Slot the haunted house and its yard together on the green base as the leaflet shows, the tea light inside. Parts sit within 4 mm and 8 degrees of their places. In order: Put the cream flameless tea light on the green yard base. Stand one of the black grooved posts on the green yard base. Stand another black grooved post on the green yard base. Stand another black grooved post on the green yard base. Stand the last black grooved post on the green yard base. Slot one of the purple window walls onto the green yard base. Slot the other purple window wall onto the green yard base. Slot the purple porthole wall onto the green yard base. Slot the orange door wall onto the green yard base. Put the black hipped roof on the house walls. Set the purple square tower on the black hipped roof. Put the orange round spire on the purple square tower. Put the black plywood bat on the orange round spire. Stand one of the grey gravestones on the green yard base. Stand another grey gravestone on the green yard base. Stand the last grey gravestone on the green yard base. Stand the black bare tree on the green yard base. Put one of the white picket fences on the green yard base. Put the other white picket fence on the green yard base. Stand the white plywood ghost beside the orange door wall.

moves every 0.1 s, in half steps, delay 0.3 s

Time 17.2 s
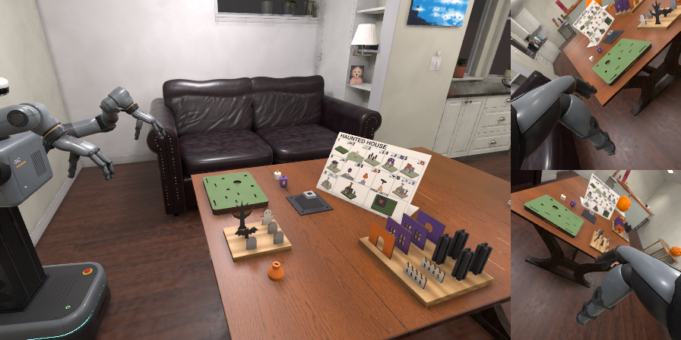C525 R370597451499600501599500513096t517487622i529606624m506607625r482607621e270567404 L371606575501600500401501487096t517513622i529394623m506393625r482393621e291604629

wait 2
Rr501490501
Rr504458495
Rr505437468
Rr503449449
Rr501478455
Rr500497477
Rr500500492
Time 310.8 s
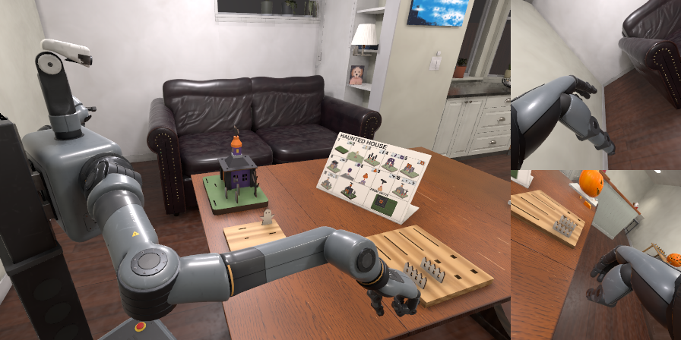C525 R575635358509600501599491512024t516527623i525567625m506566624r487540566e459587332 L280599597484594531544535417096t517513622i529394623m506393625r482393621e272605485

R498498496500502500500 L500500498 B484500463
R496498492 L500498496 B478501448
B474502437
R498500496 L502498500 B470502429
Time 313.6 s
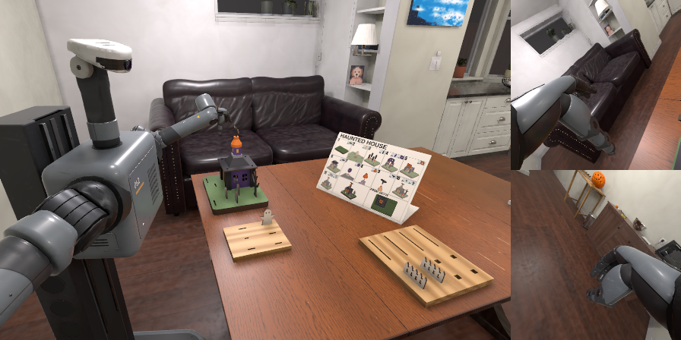C525 R501636222506600494578491438024t516527623i525567625m506566624r487540566e400588286 L464599599511594533472535410096t517513622i529394623m506393625r482393621e375605526

B499500516
B500500526
R506500502 L502502502 B500500535
L500502502 B500500543
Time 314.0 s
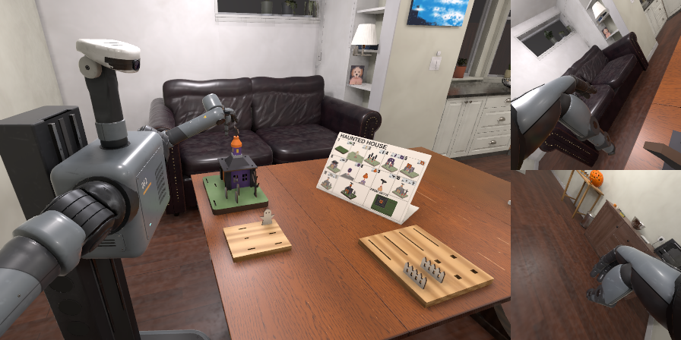C525 R503635222507600494578491438024t516527623i525567625m506566624r487540566e404588286 L468599599511594533472535411096t517513622i529394623m506393625r482393621e383605527

R502498502500498500500 L496500502500498500500 B500500551
B500500557
L498500500 B500500564
B500500570
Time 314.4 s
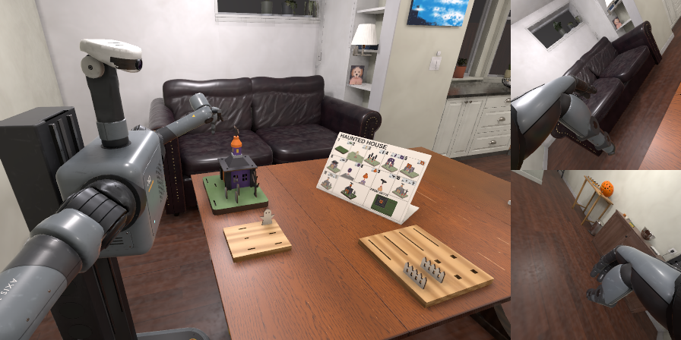C525 R524635234507600495584491447024t516527623i525567625m506566624r487540566e416588287 L447599606507594534482535408096t517513622i529394623m506393625r482393621e372605524

R502500502 B500500575
B500500578
L498500500 B499500582
R500500500 B499500584
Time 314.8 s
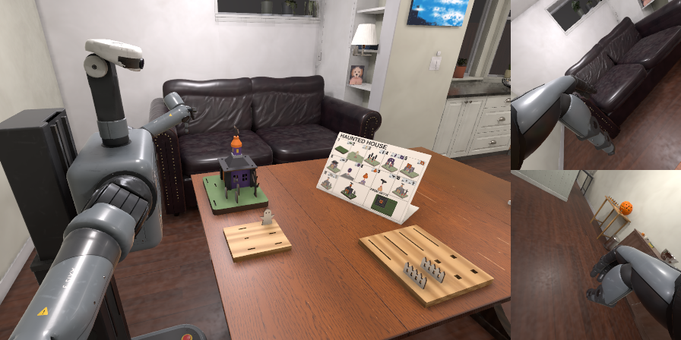C525 R556635262508600497593491465024t516527623i525567625m506566624r487540566e439588292 L408599611500594535501535406096t517513622i529394623m506393625r482393621e351605517

B500500583
B500500583
B500500581
B500500578
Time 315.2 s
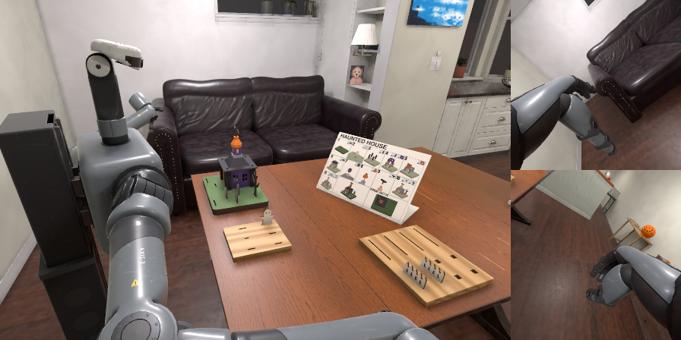C525 R587635303509600499599491488024t516527623i525567625m506566624r487540566e466587304 L359599606492594534523535409096t517513622i529394623m506393625r482393621e327605502

B500500573
B500500568
R500500498 B500500563
B500500555
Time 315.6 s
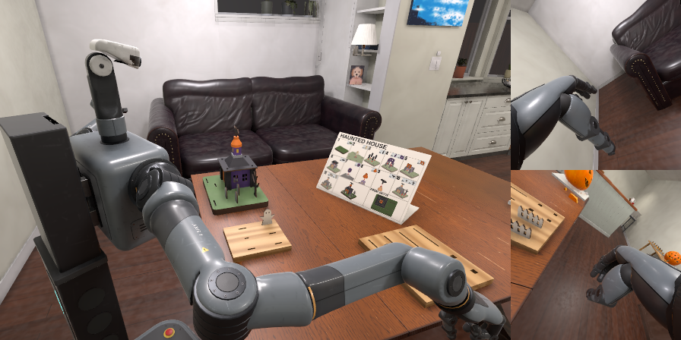C525 R607635350509600501599491511024t516527623i525567625m506566624r487540566e490587322 L315599591484594531544535417096t517513622i529394623m506393625r482393621e308605482

R500500498 L502500502 B500500547
B500500539
R500500496 B500500530
L502498500 B500500521
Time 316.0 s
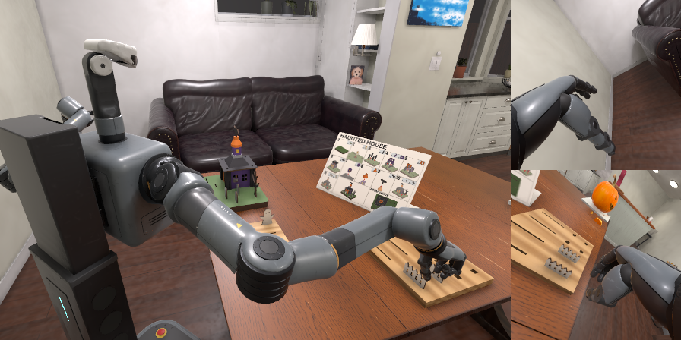C525 R615635388508600502595491529024t516527623i525567625m506566624r487540566e505587341 L284599572479594528558535426096t517513622i529394623m506393625r482393621e296605463

B500500511
R500500496 L504500502
hold
L500500500
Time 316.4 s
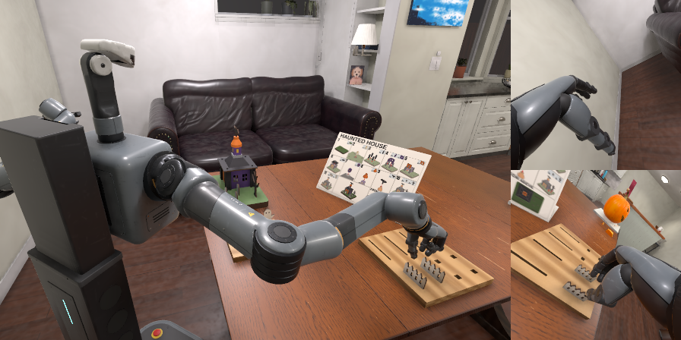C525 R616635405508600503593491537024t516527623i525567625m506566624r487540566e511587351 L271599562477594526564535431096t517513622i529394623m506393625r482393621e292605453

hold
hold
R506510504t501499500i500501499m500502500 L500500500
R512520507
R514532509i500501500
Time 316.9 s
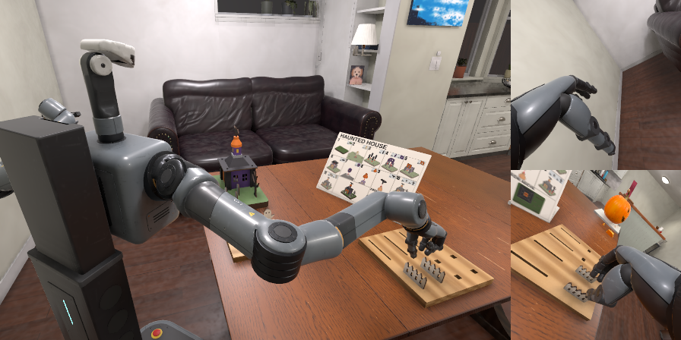C525 R616635405508600503592491537024t516527623i525567625m506566624r487540566e511588351 L271599562477594526564535432096t517513622i529394623m506393625r482393621e292605452

R510538508
R506536506
R502530504
R500518502
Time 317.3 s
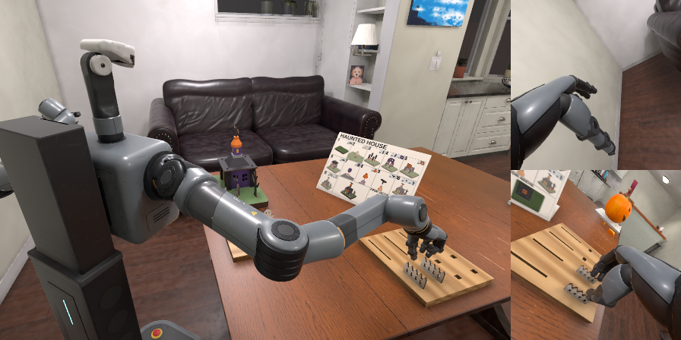C525 R618639406508600503592491537026t517526623i525568624m506568624r487540566e513588353 L271599562477594526564535432096t517513622i529394623m506393625r482393621e292605452

hold
hold
hold
hold
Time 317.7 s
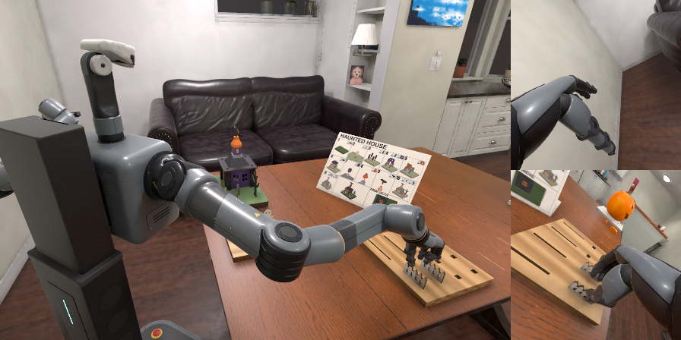C525 R619645407508600503593491537026t517526623i525568625m506568624r487540566e514591355 L271599562477594526564535432096t517513622i529394623m506393625r482393621e292605452

hold
R498500502
hold
hold
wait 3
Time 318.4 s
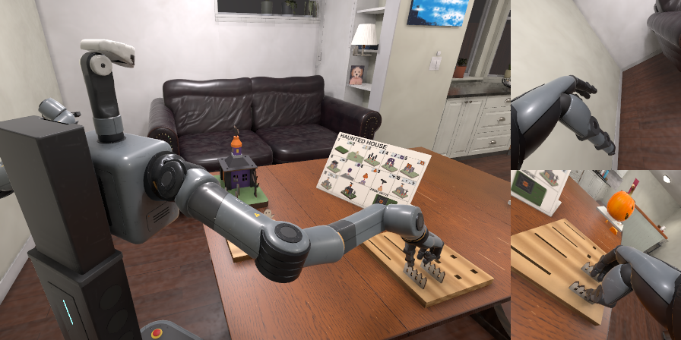C525 R619646408508600503592491537026t517526623i525568625m506568624r487540566e513591355 L271599562477594526564535432096t517513622i529394623m506393625r482393621e292605452

hold
R500508494t500504500i500496500m500496500
R501516488
R500528490t500501500i500499500m500499500
R500532496t500508498i500496499m500497499r500500499
R500536500t500501500i500499500m500498500r500500501
R500536500t500505499i500497499m500497499r500500499
R500522500t501512497i499493498m500494498r500500497
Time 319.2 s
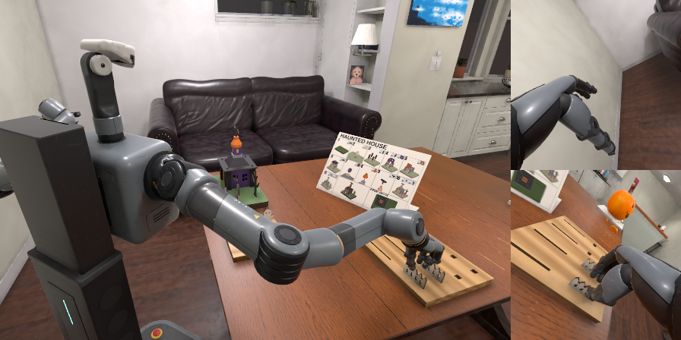C525 R619649406508600503592491537020t517529623i525565625m506565624r487540566e513592355 L271599562477594526564535432096t517513622i529394623m506393625r482393621e292605452

Rt500499500i500499500m500500501r500499500
Rt500504499i500498500m500498500r500500499
Rt499491503i500505502m500503502r500500502
Rt499494502i500503501
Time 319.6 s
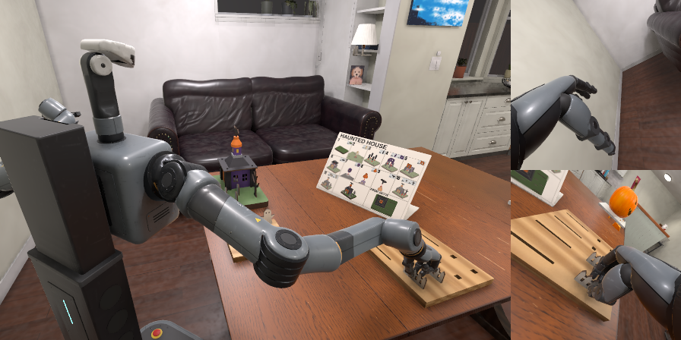C525 R619656406508600503592491537009t517535622i525561623m506561623r487541565e513595356 L271599562477594526564535432096t517513622i529394623m506393625r482393621e292605452

hold
Rt500503500i500497500m500497500
Rt500506500i499495500m500494500
Ri499494500
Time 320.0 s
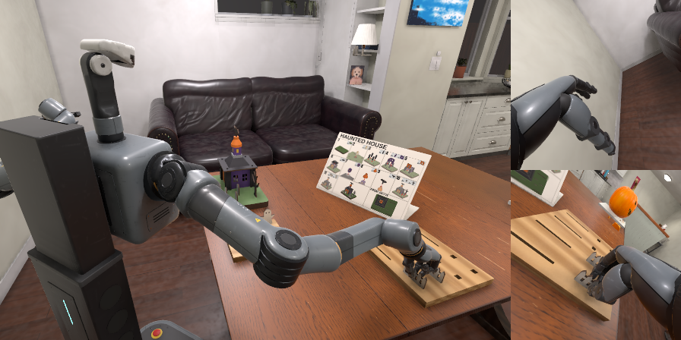C525 R619656406508600503592491537014t517532623i525563625m506562625r487540566e513595356 L271599562477594526564535432096t517513622i529394623m506393625r482393621e292605452

Rt500505500i499494500m500494500
Rt500505500i499494500m500494500
Rt500503500i499494500m500495500
Rt502513495i499493497m500494496r500500499
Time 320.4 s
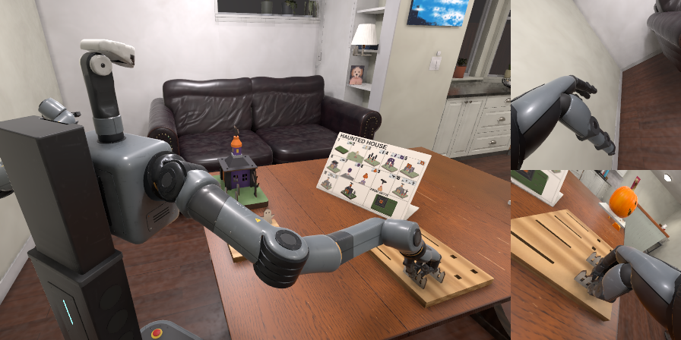C525 R619656406508600503592491537006t517535624i525559625m506558625r487540567e513595356 L271599562477594526564535432096t517513622i529394623m506393625r482393621e292605452

R500502500t504527487i499487493m500489492r500500497
Rt506536480i499483490m500485490
Rr500500497
Rt505533483i498480491m500484491r500500497
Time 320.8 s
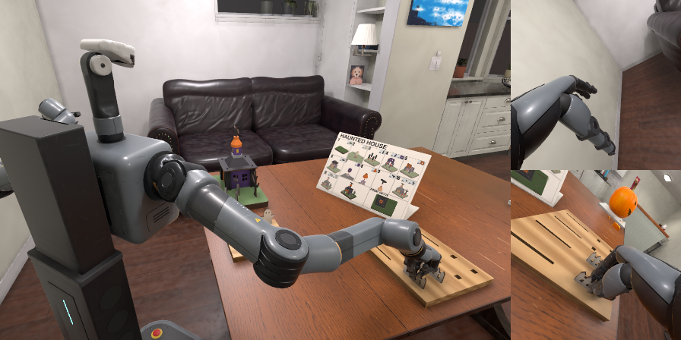C525 R619655406508600503592491537001t516537624i524554626m506554625r487540566e513595356 L271599562477594526564535432096t517513622i529394623m506393625r482393621e292605452

Rr500500497
Rr500500497
R500498500
R500486500r500501497
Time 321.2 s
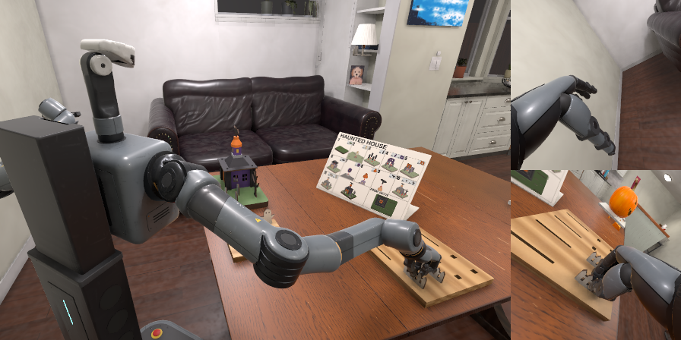C525 R619656406508600503592491537000t517540623i524555625m506554624r487540562e513595356 L271599562477594526564535432096t517513622i529394623m506393625r482393621e292605452

R500470500e500480494
R498454502500492500500e498470490
R494446504500482500500r500501499
R486444509500472500500
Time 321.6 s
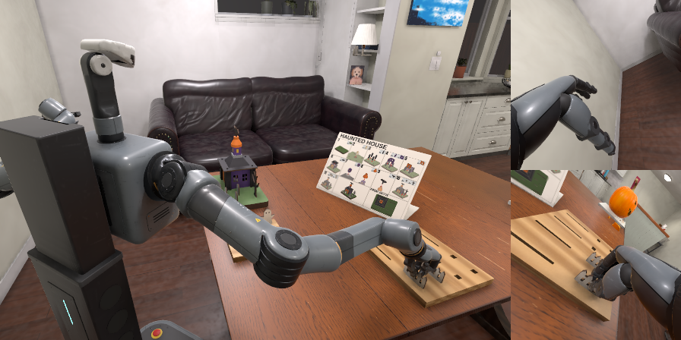C525 R619655406508600503592491537000t516540623i524555625m506554624r487541559e513595356 L271599562477594526564535432096t517513622i529394623m506393625r482393621e292605452

R477444517500466500500
R467450523500462500500
R457456528500462500500
R446462536500462502500
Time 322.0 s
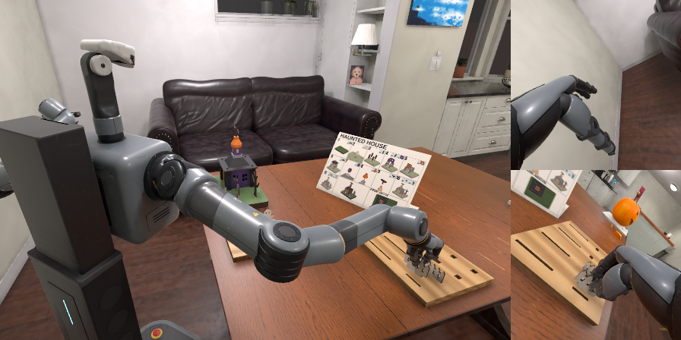C525 R617644407508600504587491548000t516540623i524555625m506554624r487542557e513589353 L271599562477594526564535432096t517513622i529394623m506393625r482393621e292605452

R440462541500462502500
R434468545500462502500
R430472549500462502500e492498492
R426474551500460502500e492496492
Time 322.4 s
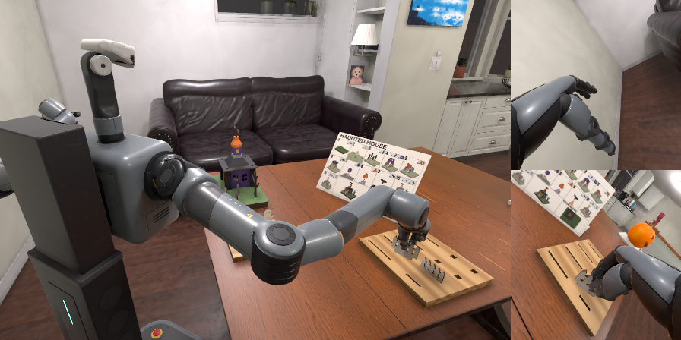C525 R608634413507600507570490570000t516540623i524555625m506554624r487542557e511588351 L271599562477594526564535432096t517513622i529394623m506393625r482393621e292605452

R424478551500460502500
R422480549500462502500
R422480551500462502500
R420484552500462502500
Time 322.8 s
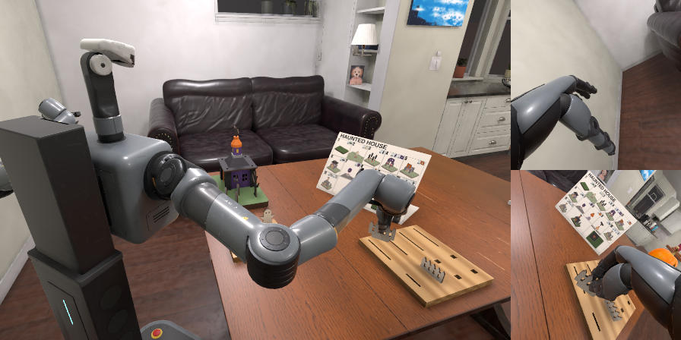C525 R594627424505600508548491587000t516540623i524555625m506554624r487542557e509588348 L271599562477594526564535432096t517513622i529394623m506393625r482393621e292605452

R418486552500462502500e502500502
R418486552500462502500e506494504
R416488552500462500500e510494508
R415490554500462500500
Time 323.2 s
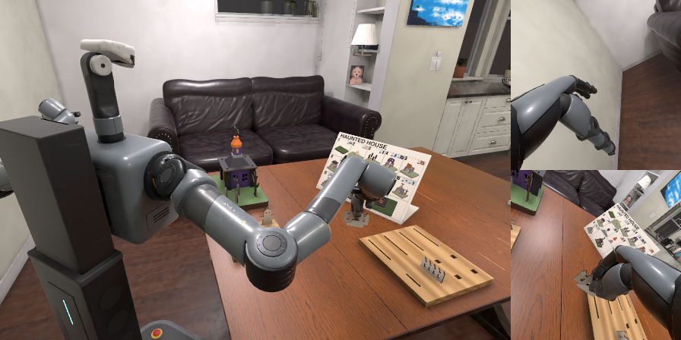C525 R577623435502600509521491597000t516540623i524555625m506554624r487542557e508590348 L271599562477594526564535432096t517513622i529394623m506393625r482393621e292605452

R415492554502462502500
R415494554502462502500
R415496554500462502500e521486521
R413496554500462502500e525478525
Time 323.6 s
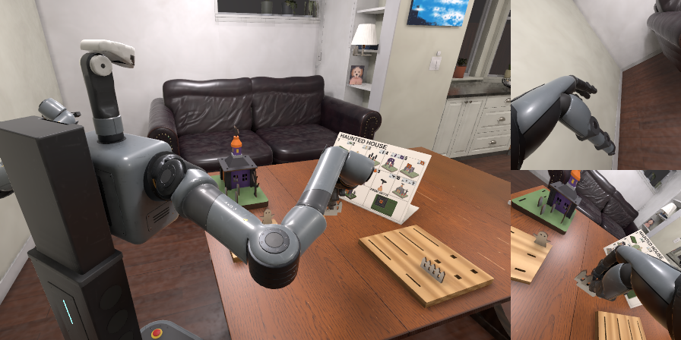C525 R559620446500600509493491599000t516540623i524555625m506554624r487542557e510589350 L271599562477594526564535432096t517513622i529394623m506393625r482393621e292605452

R413496556500462502500
R413498556500462500500
R415500554502464500500
R415502554502464502500e532458545
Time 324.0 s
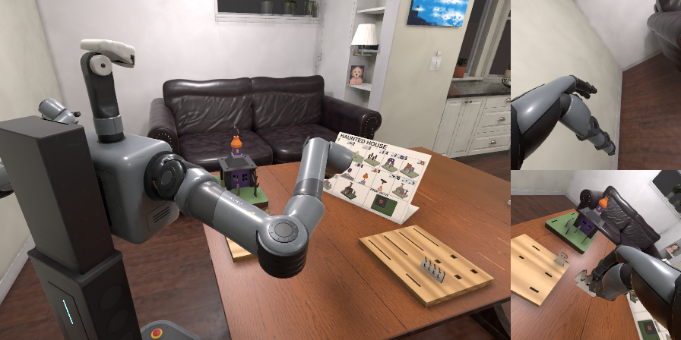C525 R541619458496600509466490593000t516540623i524555625m506554624r487542557e514586354 L271599562477594526564535432096t517513622i529394623m506393625r482393621e292605452

R418502552502464502500e532444553
R428504547500468500500e528448555
R440504539502472500500e520446549
R446504536502476502500e518468547
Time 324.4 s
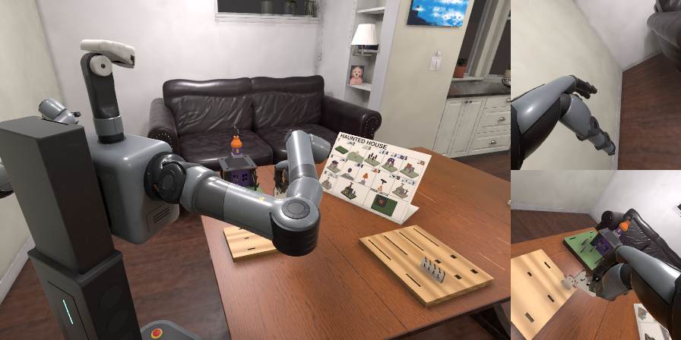C525 R522619470493599508441490580000t516540623i524555625m506554624r487542557e521580363 L271599562477594526564535432096t517513622i529394623m506393625r482393621e292605452

R446504536502476502500e524526553
R438506543502472502500e529572561
R430510547502468500500t506532483i498479490r500501499
R422512551500464500500
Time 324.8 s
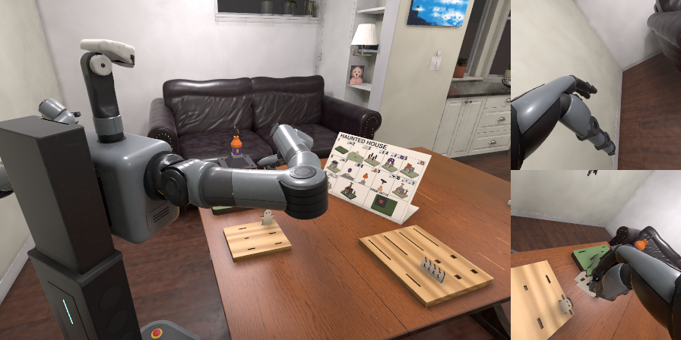C525 R508620479492599506425490565000t516540623i524555625m506554624r487542557e526569375 L271599562477594526564535432096t517513622i529394623m506393625r482393621e292605452

R420514550500462500500
R422516551502462500500
R424518549502464500500 L498500498
R428520547502464500500 L500500500
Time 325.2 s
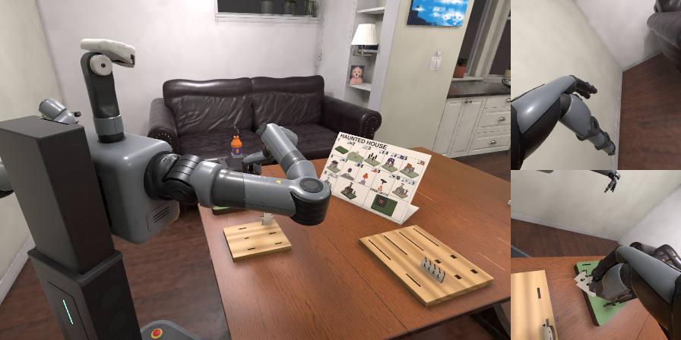C525 R493622488490599504412489546000t516540623i524555625m506554624r486543556e531585391 L272599562477594526564535432096t517513622i529394623m506393625r482393621e292605452

R432524545502464500500
R434526541500462500500
R438530539500462500500
R444534536502464500500e466514579
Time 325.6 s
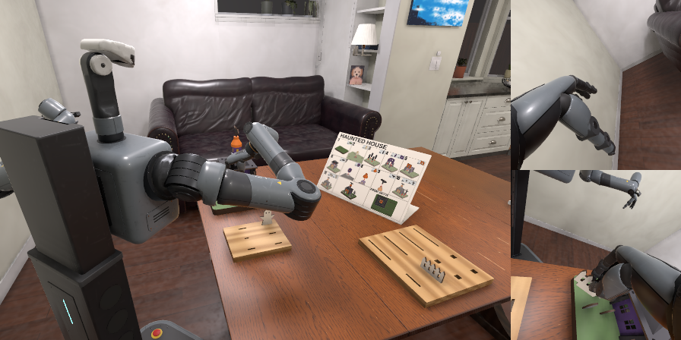C525 R477626499489599501402489519000t516540623i524555625m506554624r486543556e530596413 L271599562477594526564535432096t517513622i529394623m506393625r482393621e292605452

R451538530502464500500
R459542524502464502500 L500498498
R469546519500466502500
R483550511500470500500
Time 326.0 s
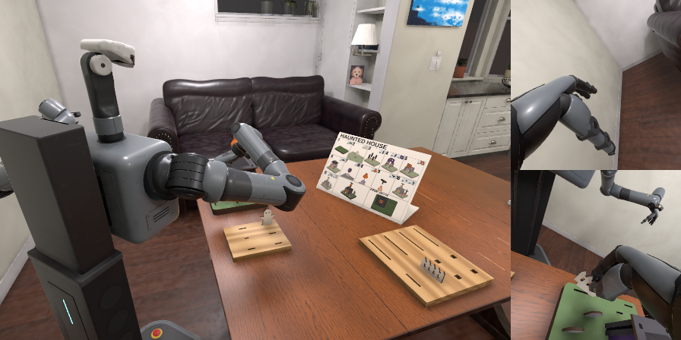C525 R463633507489599498401489491000t516540623i524555625m506554624r486543556e523601433 L271599563477594526564535432096t517513622i529394623m506393625r482393621e292605452

R492544506502478500500
R498534502
R500520500
R502508498
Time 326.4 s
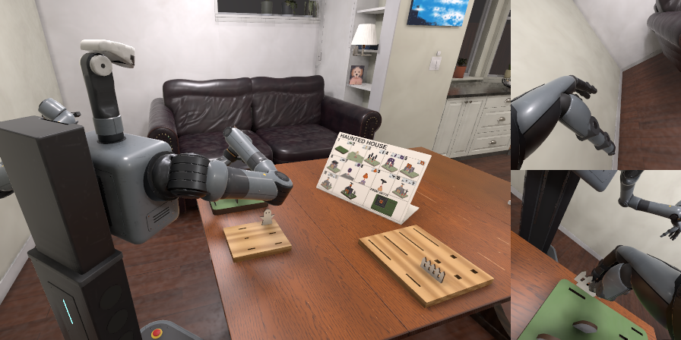C525 R456643511488599495407488466000t516540623i524555625m506554624r486543556e515604444 L271599563477594526564535432096t517513622i529394623m506393625r482393621e292605452

hold
R500500500
hold
R500502498
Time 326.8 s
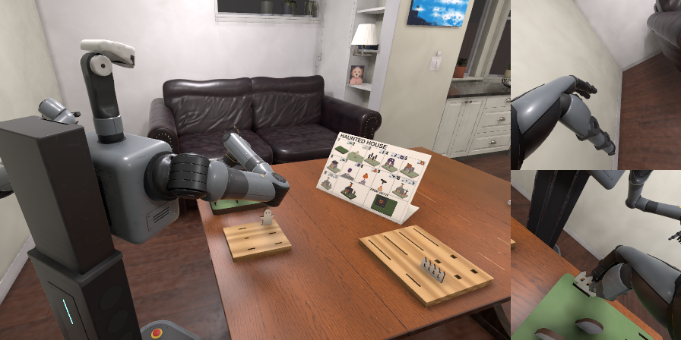C525 R456648511488599495408488462000t516540623i524555625m506554624r486543556e513606445 L271599562477594526564535432096t517513622i529394623m506393625r482393621e292605452

R502504496498502502500
R504506494496502504500
R502510496
R500512500
R500512500
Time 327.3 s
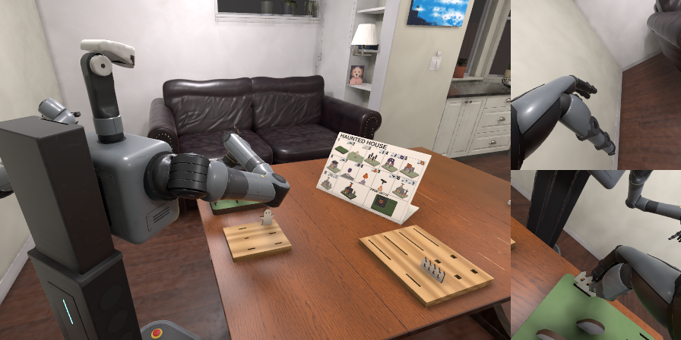C525 R456648511488599495408487463000t516540623i524555625m506554624r486543556e514607444 L271599562477594526564535432096t517513622i529394623m506393625r482393621e292605452

R500510500
hold
hold
hold
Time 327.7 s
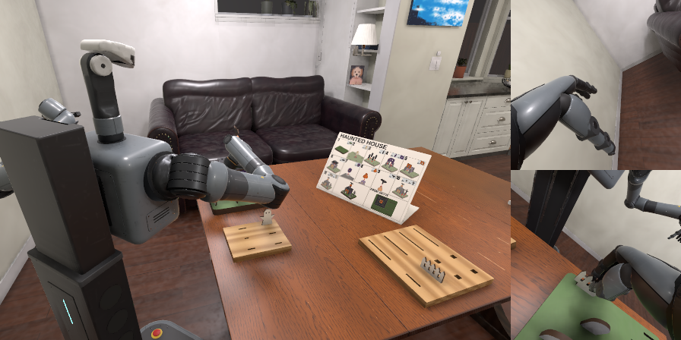C525 R456650511487599494408485463000t516540623i524555625m506554624r486543556e513608444 L271599562477594526564535432096t517513622i529394623m506393625r482393621e292605452

R500504500
R500508500
R500508498
R500508498
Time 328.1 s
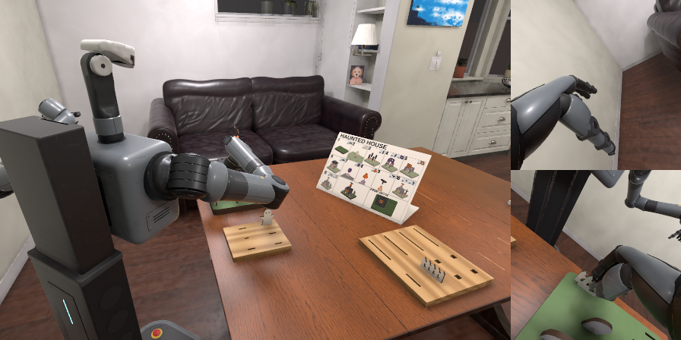C525 R456651511487599494408485463000t516540623i524555625m506554624r486543556e513608444 L271599562477594526564535432096t517513622i529394623m506393625r482393621e292605452

hold
hold
hold
Rt503517493i499489495m500492496
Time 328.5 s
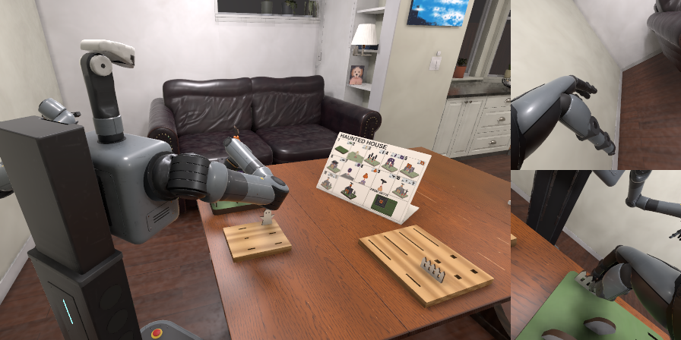C525 R456653511487599494408485463000t516540623i524555625m506554624r486543556e513609443 L271599562477594526564535432096t517513622i529394623m506393625r482393621e292605452

R502498500t500501500i500499500m500499500
R502496500t500499500i500501500m500501500
Rt500499500i500502500m500502500
Rt500499499i500502499m500502499
R500498500t500498500i500502500m500502500
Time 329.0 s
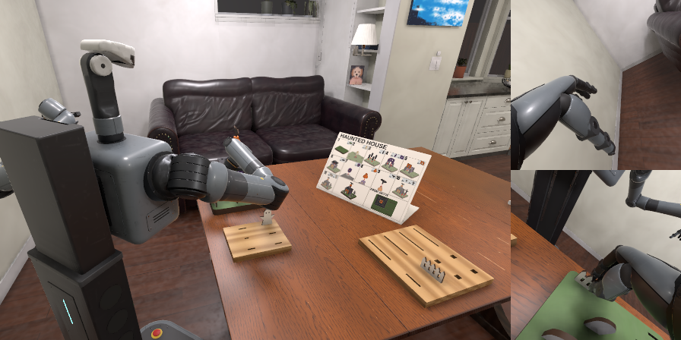C525 R456653511487599494408485463001t516538623i524556625m506555625r486543556e513609443 L271599562477594526564535432096t517513622i529394623m506393625r482393621e292605452

R500488500t500491500i501508500m500508500r500498504
R500474500500502500500t500489500i501510500m500511500r500497506
R500458500500506500500t500491500r500498507
R502448498500510500500r500499506
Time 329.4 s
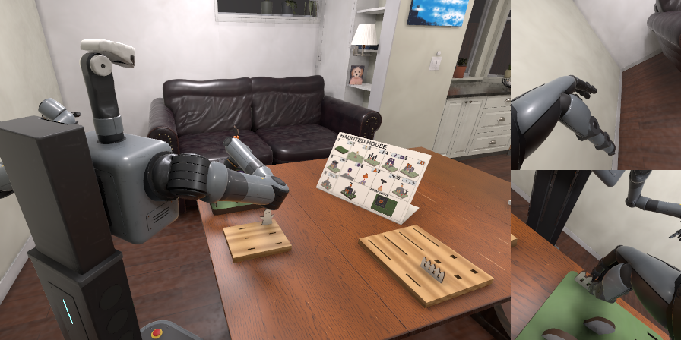C525 R456652511487599494408485463006t516536623i525559625m506558624r486543556e513608443 L271599562477594526564535432096t517513622i529394623m506393625r482393621e292605452

R512452491498520500500r500500504e525480477
R527462485496532500500r500500503
R541472476496536500500
R551476470498538500500
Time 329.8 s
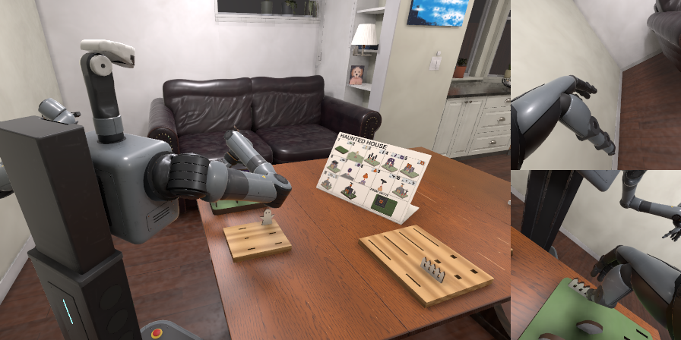C525 R457643510487599495406486469026t516526623i525568625m506568624r487540565e515606443 L271599562477594526564535432096t517513622i529394623m506393625r482393621e292605452

R557480469498538500500
R564482467496536500500
R570484465496534500500
R572486463496536502500
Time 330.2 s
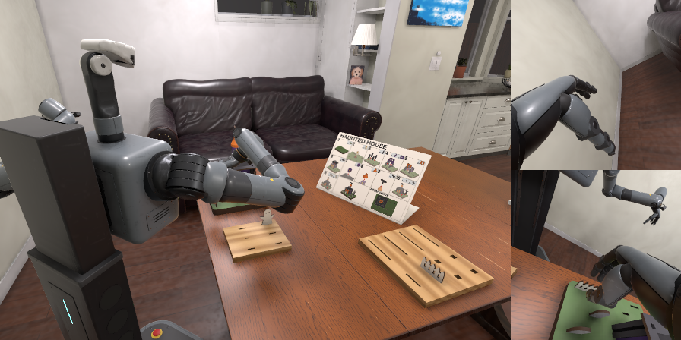C525 R466637505486599496401486496027t516525623i525568625m506568624r487540567e523603431 L271599562477594526564535432096t517513622i529394623m506393625r482393621e292605452

R576488461496536502500e522462413
R580488460496536500500e516458413
R582490458496536500500e508458412
R582492456498536502500e502452414
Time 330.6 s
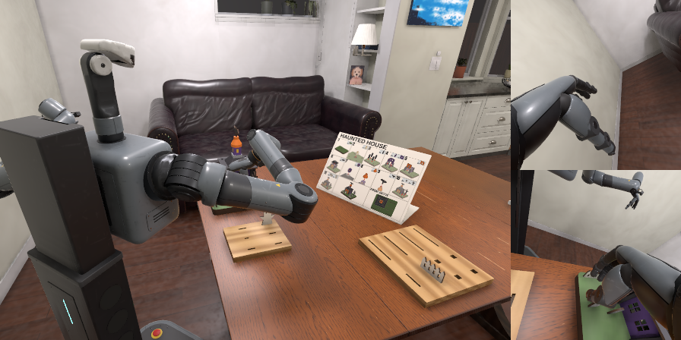C525 R481634498485599498404486523027t516525623i525568625m506568624r487540567e529599413 L271599562477594526564535432096t517513622i529394623m506393625r482393621e292605452

R586492454498538502500
R588492452496536500500
R588492452496536500500
R588494452496538502500e481420439
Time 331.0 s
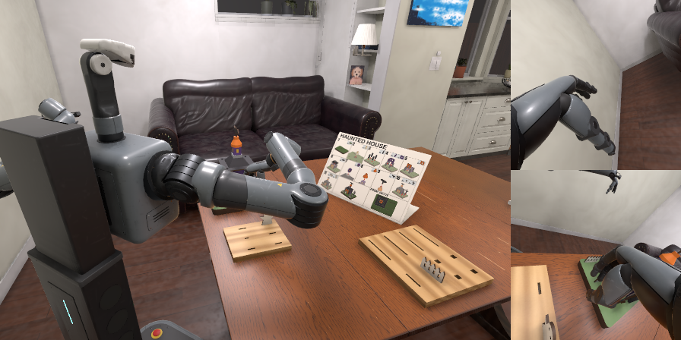C525 R499632488484599500414486549027t516525623i525568625m506568624r487540567e531589394 L271599562477594526564535432096t517513622i529394623m506393625r482393621e292605452

R590496450496538502500e476408453
R590496448496536502500e469380475
R580498454498532502500e463354514
R572498461498530502500
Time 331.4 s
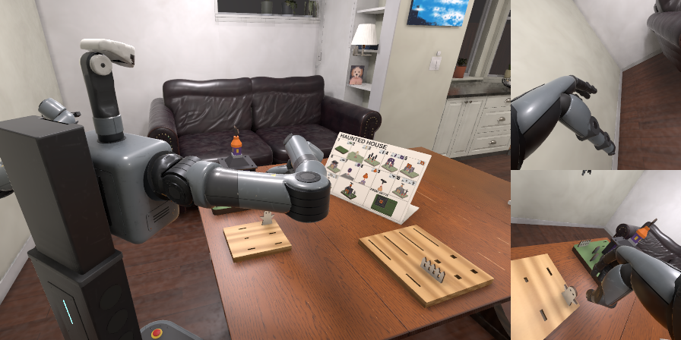C525 R518630478483599502431487572027t516525623i525568625m506568624r487540567e528574378 L271599562477594526564535432096t517513622i529394623m506393625r482393621e292605452

R578494461498532500500e475438511
R584496454498534502500e487482485
R588498448498536502500e491500476
R589502446498536502500e495506478
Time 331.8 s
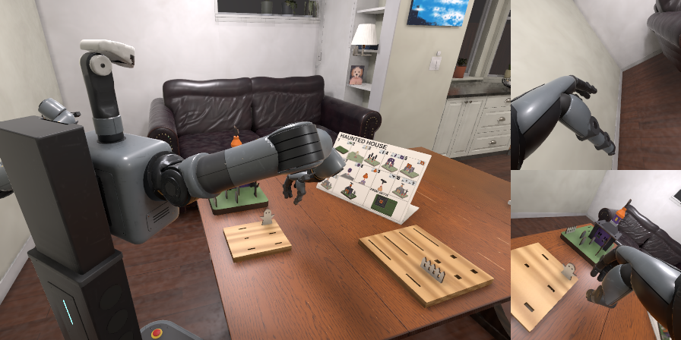C525 R535629469483598505451488586027t516525623i525568625m506568624r487540567e521547379 L271599563477594526564535432096t517513622i529394623m506393625r482393621e292605452

R588504448498536504500e497508482
R588502450498538504500e501510486
R590504448498538502500e501512488
R590504448498536502500e502512494
